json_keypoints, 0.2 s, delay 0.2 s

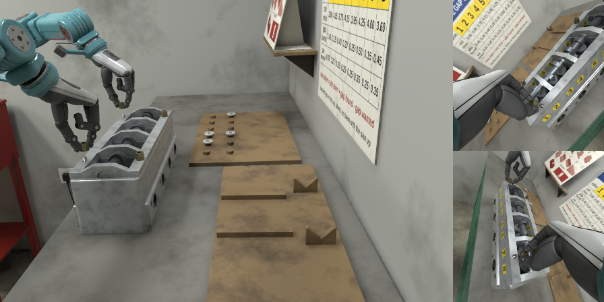R 499 -74 172, 0 0 -100, 74 67 0, 2, tips 15 35 124, 16 59 125, 7 44 63. L 536 224 172, 0 0 -100, -95 31 0, 2, tips 16 -35 124, 16 -59 125, 7 -45 62. Base. Camera 702 -809 430, 9 92 -38, 99 -12 -4
{"right": {"points": [498.8, -73.5, 291.9, 491.1, -80.9, 171.9, 507.1, -66.5, 171.9], "thumb": [15.3, 35.2, 124.1], "index": [15.7, 59.4, 125.1], "middle": [6.7, 44.2, 63.2]}, "left": {"points": [536.3, 223.8, 291.8, 525.4, 227.7, 171.8, 546.5, 220.9, 171.8], "thumb": [15.8, -34.7, 124.1], "index": [15.7, -58.8, 125.4], "middle": [6.6, -45.1, 62.5]}, "base": [0.0, 0.0, 0.000]}

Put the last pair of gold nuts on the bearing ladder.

{"right": {"points": [497.0, -69.7, 284.4, 489.7, -76.5, 164.4, 504.7, -63.0, 164.4], "thumb": [16.1, 44.8, 121.3], "index": [16.6, 51.3, 122.5], "middle": [6.6, 44.2, 63.1]}, "left": {"points": [536.6, 220.2, 284.4, 526.6, 223.8, 164.5, 545.8, 217.6, 164.4], "thumb": [17.2, -44.8, 121.0], "index": [17.6, -48.6, 122.3], "middle": [6.6, -44.5, 63.1]}, "base": [0.1, 0.1, 0.000]}
